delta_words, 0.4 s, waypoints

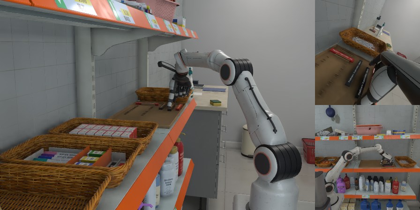R 85 317 1696, -20 98 6, 22 -1 98, 100, tips 21 -16 175, 21 149 176, 9 62 105, -14 57 93, -31 55 85. Base. Camera 357, 0 19 98, 100 -1 0

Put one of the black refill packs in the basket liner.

R down 17 away 1 tipaway 0i500500500m500500499r500500500l500500499
